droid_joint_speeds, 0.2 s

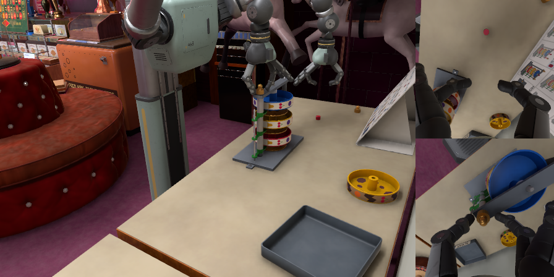R joints 128 33 -115 115 -70 27 109, 472 -137 1061, -1 5 -100, 48 88 4, 37, tips 0 -29 145, 23 102 129, 0 27 146, -23 103 129. L joints 119 32 -126 97 -67 22 -9, 565 214 981, 0 0 -100, 94 34 0, 43, tips 0 31 129, 23 -102 129, 0 -30 131, -23 -103 129. Torso joints 729. Base. Camera 942 -1075 1385, -54 73 -43, 82 57 -6

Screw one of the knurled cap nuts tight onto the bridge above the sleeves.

[0.12, -0.06, -0.15, 0.03, 0.14, 0.04, -2.05, 0.71, 0.000, 0.000, 0.000, 0.000, 0.000, 0.000, 0.000, 0.000, 0.000, 0.000, 0.000, 0.000, 0.00, 0.00, 0.00, 0.00, 0.00, 0.00, 0.00, 0.66, 0.000, 0.000, 0.000, 0.000, 0.000, 0.000, 0.000, 0.000, 0.000, 0.000, 0.000, 0.000, 0.000, 0.000, 0.000, 0.00]
